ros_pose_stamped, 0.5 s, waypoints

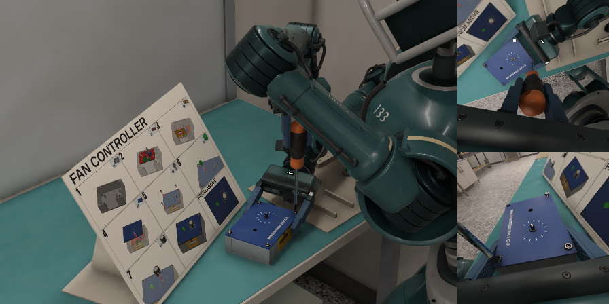R 334 -34 879, 22 89 -39, 97 -24 0, 100. L 287 -56 1063, 1 0 -100, -89 -45 -1, 33. Base. Camera 42 1240 1783, 25 -83 -49, -96 -28 -2
right_pose: {position: {x: 0.3336, y: -0.0335, z: 0.8793}, orientation: {x: -0.658, y: -0.514, z: -0.433, w: 0.340}}
right_gripper: {position: 0.1000}
left_pose: {position: {x: 0.2871, y: -0.0555, z: 1.0629}, orientation: {x: -0.850, y: 0.526, z: -0.005, w: 0.001}}
left_gripper: {position: 0.0327}
base: {forward: 0.0000, left: 0.0000, turn_left: 0.000}

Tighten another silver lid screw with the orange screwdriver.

right_pose: {position: {x: 0.3333, y: -0.0333, z: 0.8795}, orientation: {x: -0.657, y: -0.515, z: -0.433, w: 0.339}}
right_gripper: {position: 0.0900}
left_pose: {position: {x: 0.2877, y: -0.0539, z: 1.0638}, orientation: {x: -0.999, y: -0.032, z: -0.007, w: 0.014}}
left_gripper: {position: 0.0000}
base: {forward: -0.0002, left: 0.0000, turn_left: 0.000}
